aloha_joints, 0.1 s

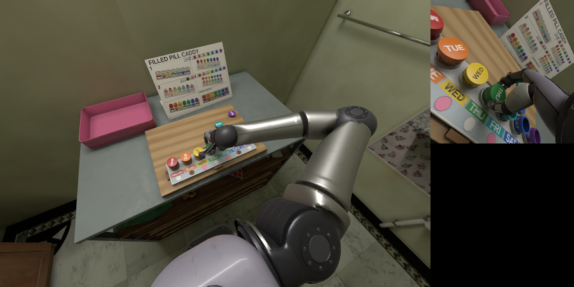R joints 117 70 50 136 48 62 -101, 431 -167 78, 0 0 -100, 100 -1 0, 35, tips 14 15 105, 20 62 105, 5 62 105, -8 36 47. Torso joints 768. Base. Head -26 55. Camera 116 -34 590, 51 -25 -82, -44 -90 0
[2.042, 1.222, 0.880, 2.372, 0.839, 1.075, -1.763, 0.43, 0.014, 0.015, 0.105, 0.020, 0.062, 0.105, 0.005, 0.062, 0.105, -0.008, 0.036, 0.047, 0.768, 0.000, 0.000, 0.000, -0.455, 0.960]

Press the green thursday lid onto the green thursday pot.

[2.058, 1.225, 0.887, 2.375, 0.863, 1.083, -1.775, 0.25, 0.016, 0.051, 0.092, 0.018, 0.044, 0.100, 0.005, 0.044, 0.099, -0.008, 0.036, 0.046, 0.768, 0.000, 0.000, 0.000, -0.455, 0.959]
